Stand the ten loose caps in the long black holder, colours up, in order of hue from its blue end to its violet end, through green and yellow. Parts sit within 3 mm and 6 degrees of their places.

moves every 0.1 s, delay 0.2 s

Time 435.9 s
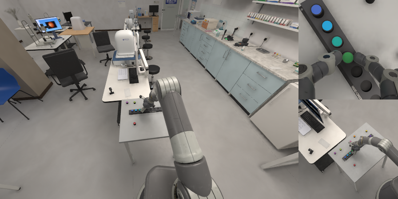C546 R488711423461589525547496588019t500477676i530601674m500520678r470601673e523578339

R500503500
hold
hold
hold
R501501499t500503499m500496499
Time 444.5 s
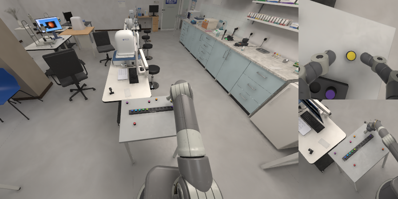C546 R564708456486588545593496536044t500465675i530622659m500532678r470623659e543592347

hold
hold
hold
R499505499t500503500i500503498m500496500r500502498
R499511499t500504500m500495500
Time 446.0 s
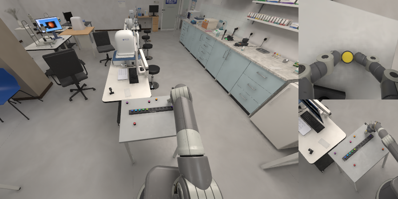C546 R565717457487588546594496534022t500475675i530625657m500520678r470621660e545599349

R484474491500496499500t500503499i500493506m500493497r500498502
R470474485499491499500t500504499i500493506r500495504
R460482480499487500500t500505499i500492506m500494498r500494505
R456493477499484500500i500492506r500494505
R455499476499483500500i500492506r500495504
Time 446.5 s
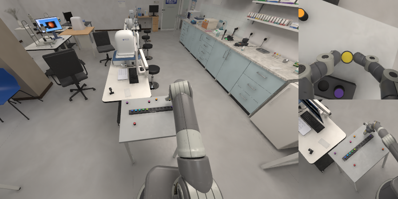C546 R556705452484588545590495543020t500475675i530619662m500519677r470617663e541588346

R454500477499482501500i500492505
R454500476500482501500i500492505
R454500476500483500500i500493504
R454501476499483500500i500493504r500499501
R455502477499483501500
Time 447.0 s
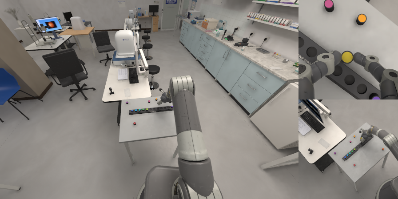C546 R530705438470588537572495569020t500476676i530606670m500519677r470612668e539577341

R459506480499484501500
R466510483499486500500
R478513489499491500500
R490514495500496501500e497509504
R498509499e499507503
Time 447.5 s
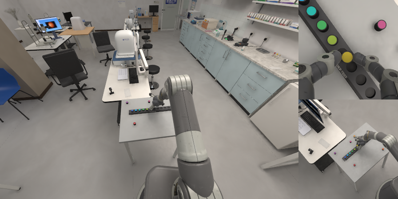C546 R508708427461588526549495587020t500476676i530601674m500519677r470611668e535575340

Re500502501
R500499500500500500500
hold
hold
R501502500
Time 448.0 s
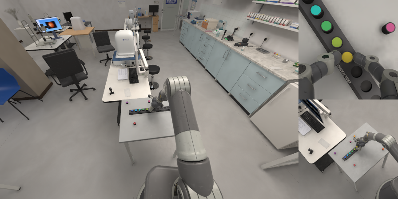C546 R507711426460588526547496588020t500476676i530601674m500519677r470611668e534577341

R501504500
R501505500
R500505500
R500504499
hold
hold
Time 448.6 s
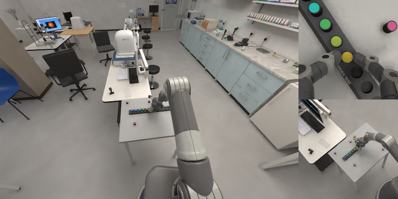C546 R507713426460588526547496588020t500476676i530601674m500519677r470611668e534579342

hold
Rt500502499m500497499
R500501500t500501500m500499500
Rt500498500m500501500
Rt500497500m500503500
R500500500t500495500m500504500
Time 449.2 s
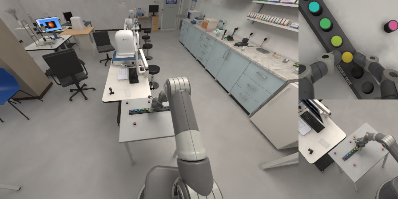C546 R507713426460588526547496588021t500475676i530601674m500519678r470611668e535579342

R500498500t500490500i500507496m500510500r500504497
R501491502t500490500i500515491m500510500r500508493
R503484506500502500500t500494500i500516489r500508493
R509483519500507500500i500515489m500504500r500509492
R514486533500512500500i500510492r500507494
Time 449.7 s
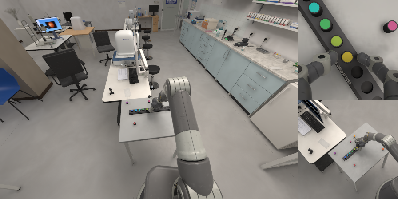C546 R507712426460588526547496588038t500467676i530607670m500529678r470614666e535578341

R517493541500514500500i500507495r500505496
R518498543500515500500r500503498
R518499543500516500500i500501499
R517501542501517500500i500501499
R516504538501516499500
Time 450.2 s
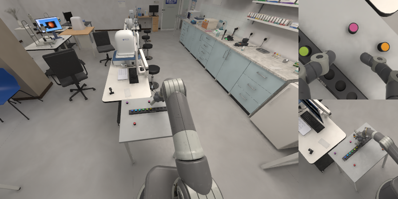C546 R515706444467588533565496576044t500465676i530624658m500532678r470624657e531584343

R513506532501515499500i500503497
R508508521502511500500
R504510510502507500500
R503506504i500503497
hold
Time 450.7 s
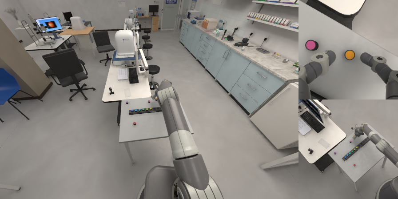C546 R522709462477589540583496556044t500465676i530622659m500532678r470625657e528601348

R500500500i500504496
hold
R500501500t500504500i500503497m500496500
R500505500m500495500
R501510499t500504500
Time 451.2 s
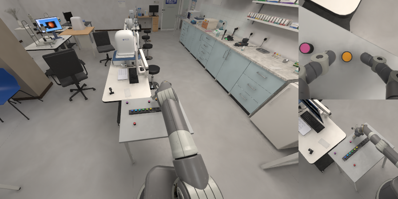C546 R523710463478588542585496553044t500465676i530622659m500532678r470625657e527602348

R501512499t500504500i500503497m500495500
R500512500t500504500m500495500
R500509500t500504500m500495500
R500506500t500504500m500495500
Rt500504500m500495500
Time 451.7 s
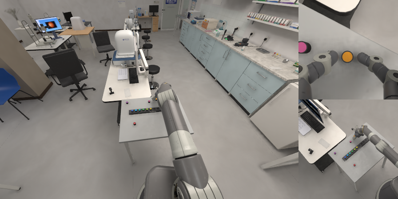C546 R523715463478588542585496553032t500471675i530621660m500525678r470625657e528605349

Rt500504500m500495500
R500500500t500504500m500495500
R500499500t500500501m500498499
R500492499t500502499i500502498m500494498r500498502
R500483496500498500500t500504498i500497502m500493497r500494505
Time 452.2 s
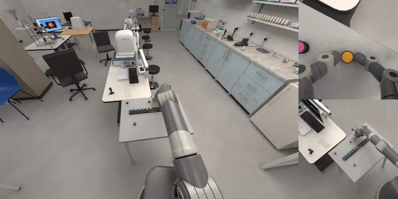C546 R523717463478588542585496553021t500475676i530621660m500520678r470625657e528607349

R497477485500493500500t500506498i500495504m500493498r500492507
R496478471499488500500i500495504r500492506
R494484462499485500500i500498502r500492506e506459488
R492492457499484500500i500499501m500493498r500493505
R491499455499483500500r500492505
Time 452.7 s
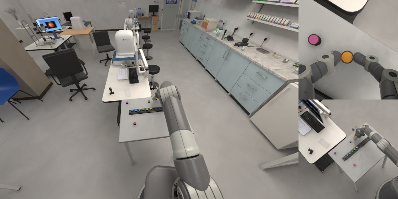C546 R522708457474588540579495561020t500476675i530613667m500519678r470617664e530594347

R492502456499483500500
R494504461499484500500i500499500r500495503
R495507468499485500500r500495503
R496510479499489501500
R498511490499493501500
